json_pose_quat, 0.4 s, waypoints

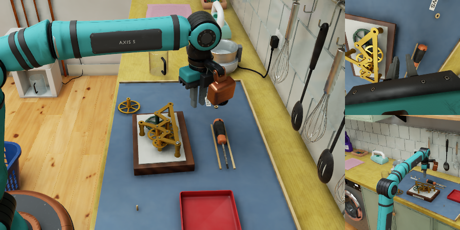R 763 93 127, 0 1 -100, 89 46 0, 18. Camera 654 -714 694, 3 79 -61, 100 -4 1
{"arm": {"position": [0.763, 0.093, 0.127], "rotation": [0.003, -0.518, -0.855, -0.003], "gripper": 0.018}}

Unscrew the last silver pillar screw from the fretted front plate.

{"arm": {"position": [0.714, -0.012, 0.126], "rotation": [0.002, -0.821, -0.571, 0.000]}}
